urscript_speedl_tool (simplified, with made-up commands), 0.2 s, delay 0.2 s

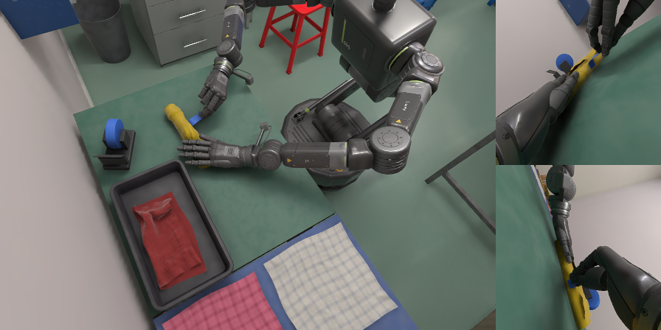R -85 805 587, -56 58 -59, 23 -58 -78, 0, tips 15 42 126, 24 46 124, 7 51 127, -10 43 56, -22 42 51. L -66 878 463, -49 87 7, 86 49 -11, 30, tips 56 -104 74, 27 -144 96, 4 -153 102, -18 -144 97, -40 -124 84. Base. Camera 1644, 6 89 45, 100 -7 0

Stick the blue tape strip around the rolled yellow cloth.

right: speedl(in_tool([0.000, 0.000, 0.000, 0.00, 0.00, 0.00]), a=5)
right: rq_move(255)
right: set_thumb([0.000, 0.000, 0.000])
right: set_index([0.000, 0.000, 0.000])
right: set_middle([0.000, 0.000, 0.000])
right: set_ring([0.000, 0.000, 0.000])
right: set_little([0.000, 0.000, 0.000])
left: speedl(in_tool([0.000, 0.000, 0.000, 0.00, 0.00, 0.00]), a=5)
left: rq_move(183)
left: set_thumb([0.000, 0.000, 0.000])
left: set_index([0.004, 0.005, 0.001])
left: set_middle([0.000, 0.000, 0.000])
left: set_ring([0.000, 0.000, 0.000])
left: set_little([0.000, 0.000, 0.000])
set_base([0.000, 0.000, 0.00])
